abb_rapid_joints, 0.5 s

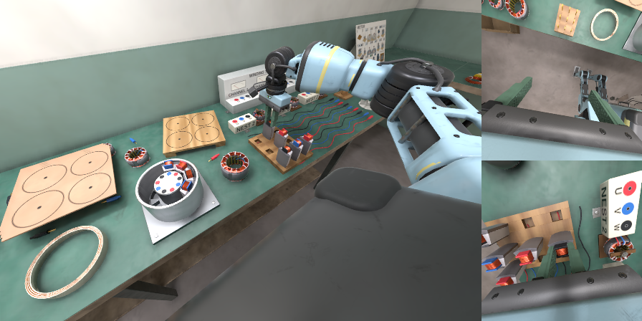R joints 125 61 -95 80 -88 89 -69, 560 -457 95, 0 0 -100, 100 -3 0, 24. L joints 53 127 14 104 138 -114 21, 279 432 434, 0 0 -100, 0 -100 0, 110. Torso joints 363. Base. Head -36 48. Camera 193 -46 463, 54 -39 -74, -59 -81 0
T_ROB_R: MoveAbsJ [124.9,61.0,-95.4,80.2,-87.6,89.0,-69.3], vmax, fine, tool0;
T_ROB_R: g_MoveTo 23.7;
T_ROB_L: MoveAbsJ [53.1,127.4,13.9,103.8,137.5,-113.8,21.2], vmax, fine, tool0;
T_ROB_L: g_MoveTo 110.0;
Set_torso [363.5];
Set_base [0.0,0.0,0.0];
Set_head [-36.0,48.0];

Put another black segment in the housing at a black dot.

T_ROB_R: MoveAbsJ [127.8,60.7,-93.8,79.7,-86.9,93.4,-69.4], vmax, fine, tool0;
T_ROB_R: g_MoveTo 0.0;
T_ROB_L: MoveAbsJ [53.3,127.3,13.8,103.8,137.5,-113.8,21.2], vmax, fine, tool0;
Set_base [-0.1,-0.1,0.0];
